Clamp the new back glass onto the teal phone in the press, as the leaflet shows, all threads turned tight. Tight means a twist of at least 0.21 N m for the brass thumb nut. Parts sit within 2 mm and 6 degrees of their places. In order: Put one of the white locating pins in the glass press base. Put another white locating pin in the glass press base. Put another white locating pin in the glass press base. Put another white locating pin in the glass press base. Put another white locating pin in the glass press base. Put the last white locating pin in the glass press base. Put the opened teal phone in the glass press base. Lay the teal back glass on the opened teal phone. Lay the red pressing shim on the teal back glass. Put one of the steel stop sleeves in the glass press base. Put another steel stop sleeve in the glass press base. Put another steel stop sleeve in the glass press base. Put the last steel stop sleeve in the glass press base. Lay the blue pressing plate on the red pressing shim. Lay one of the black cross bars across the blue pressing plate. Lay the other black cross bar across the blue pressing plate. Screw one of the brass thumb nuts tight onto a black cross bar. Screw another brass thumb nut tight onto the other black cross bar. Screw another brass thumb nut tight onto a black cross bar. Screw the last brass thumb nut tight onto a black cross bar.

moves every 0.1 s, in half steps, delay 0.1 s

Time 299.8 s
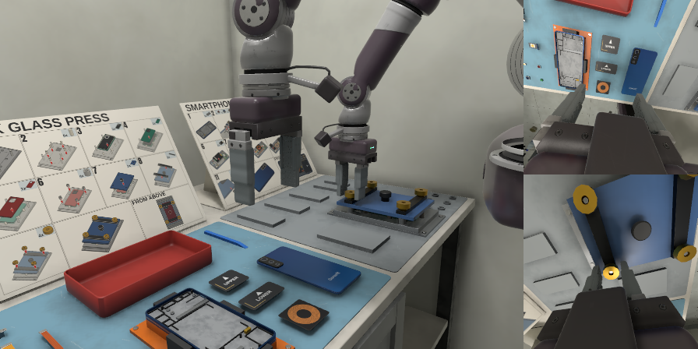C514 R548567454500600500575500434036e588454438 L500538376500600500565500576088e541425361

R503498500501394502500
R503500500501394502500
R503500500502394499500
R503498500502396499500
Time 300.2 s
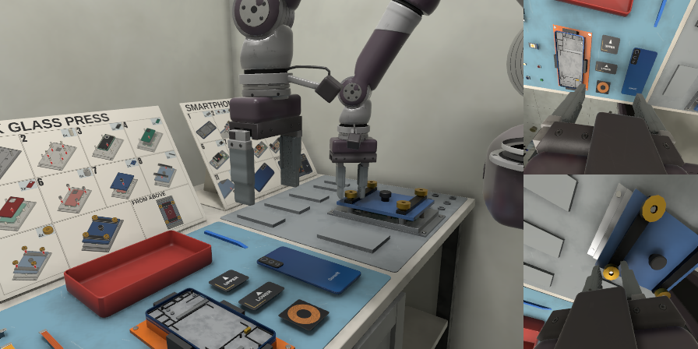C514 R548567454499600500600501507036e588454438 L501538376500600500565500576088e541425361

R502498499502396499500
R502498499501396502500
R503498500501396502500
R503498500502394499500
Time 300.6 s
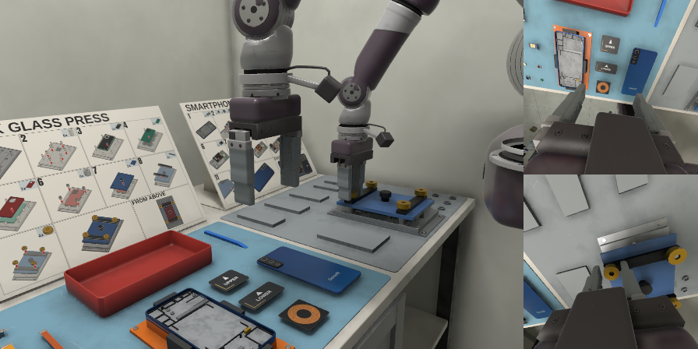C514 R548567454499600500566501575036e588454438 L500538376500600500565500576088e541425361

R503498500502394499500
R503498500500396500500
R503498500500396500500
R502498499503394500500
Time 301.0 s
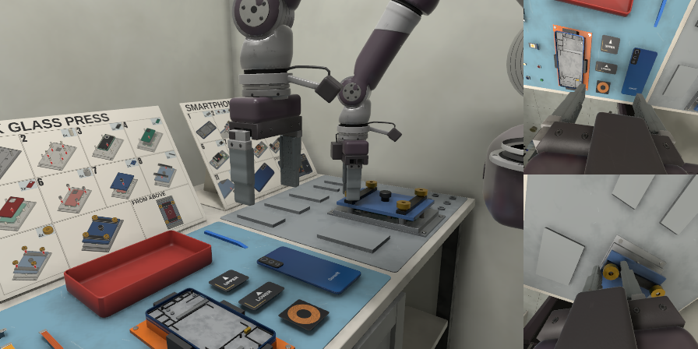C514 R548567454500600499494501600036e588454438 L500538376500600500565500576088e541425361

R502500499503394500500
R503500500502396499500
R503498500500396500500
R503498500501394502500
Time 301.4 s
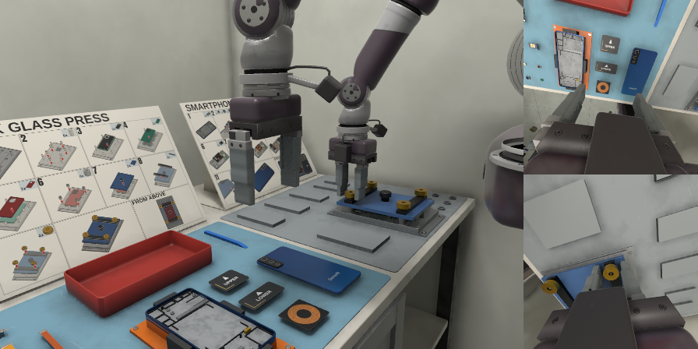C514 R548567454500600500425500566036e588454438 L501538376500600500565500576088e541425361

R503498500501396502500
R503498500502396499500
R503498500502396499500
R502498499501394502500e506506498 Le500500503
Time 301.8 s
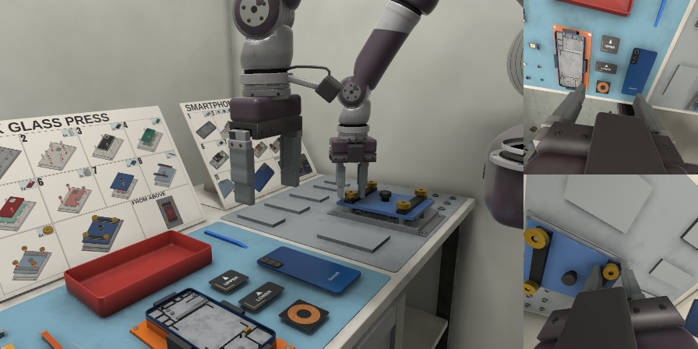C514 R548567454500600500400500494036e588454438 L501538376500600500565500576088e541425361

R502498499501402502500
R503498500501438502500
R503498500500478500500
hold
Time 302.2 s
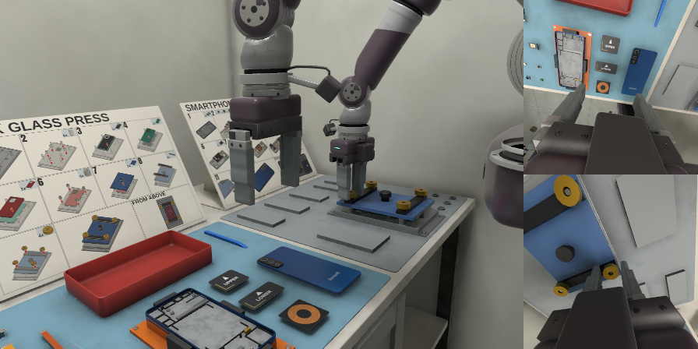C514 R548567454500600500420500440036e589454438 L501538376500600500565500576088e541425361

hold
R502500499500500500480
hold
hold
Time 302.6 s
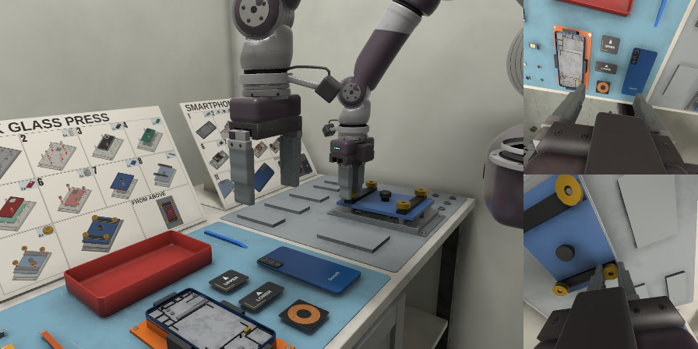C514 R548567454500600500420500440025e588454438 L501538376500600500565500576088e541425361

hold
R502498499500508500500
R502498499498544501500
R502498499498582501500
R502498499498602501500
